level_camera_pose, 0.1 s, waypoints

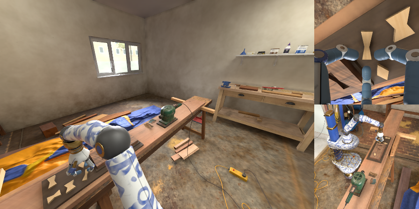R -402 566 395, 1 100 0, -98 1 20, 31, tips 0 -24 132, 20 11 132, -20 12 132. Base. Head -49 23. Camera 685, 0 39 92, 100 0 0
R399641349501600500402501520031t500500500i500500500m500500500 B500500500 E500500

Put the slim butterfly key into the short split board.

R398644351500600500402500521031 B500499500
